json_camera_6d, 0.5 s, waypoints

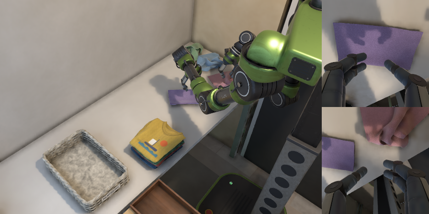R 375 -179 1698, -1 70 72, 96 -20 20, 32, tips 0 -25 146, 12 24 147, -12 24 147. L 170 -110 1699, -2 70 72, 100 -3 7, 35, tips 0 27 146, 12 -26 147, -12 -26 147. Base. Camera 2050, 1 -70 -72
{"right": {"position": [0.375, -0.179, 1.698], "rotation": [-0.287, -0.687, 0.668, 0.958, -0.201, 0.204], "gripper": 0.032, "thumb": [0.000, -0.025, 0.146], "index": [0.012, 0.024, 0.147], "middle": [-0.012, 0.024, 0.147]}, "left": {"position": [0.170, -0.110, 1.699], "rotation": [-0.068, -0.715, 0.695, 0.997, -0.032, 0.065], "gripper": 0.035, "thumb": [0.000, 0.027, 0.146], "index": [0.012, -0.026, 0.147], "middle": [-0.012, -0.026, 0.147]}, "base": [0.000, 0.000, 0.000]}

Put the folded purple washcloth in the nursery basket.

{"right": {"position": [0.375, -0.179, 1.698], "rotation": [-0.287, -0.687, 0.668, 0.958, -0.202, 0.204], "gripper": 0.032, "thumb": [0.000, -0.025, 0.146], "index": [0.012, 0.024, 0.147], "middle": [-0.012, 0.024, 0.147]}, "left": {"position": [0.170, -0.071, 1.756], "rotation": [-0.069, -0.715, 0.695, 0.997, -0.032, 0.066], "gripper": 0.040, "thumb": [0.000, 0.029, 0.146], "index": [0.012, -0.028, 0.147], "middle": [-0.012, -0.029, 0.147]}, "base": [0.000, 0.000, 0.000]}
